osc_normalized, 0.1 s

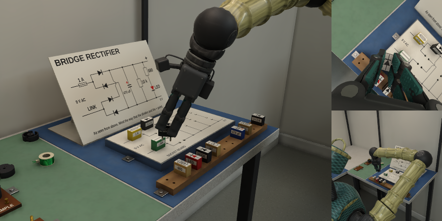R 677 193 97, 35 16 -93, 41 -91 0, 17. Camera 273 791 410, 53 -77 -36, -82 -58 2

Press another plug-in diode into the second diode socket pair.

[0.088, -0.093, -0.001, 0.001, 0.003, 0.208, 1.00]
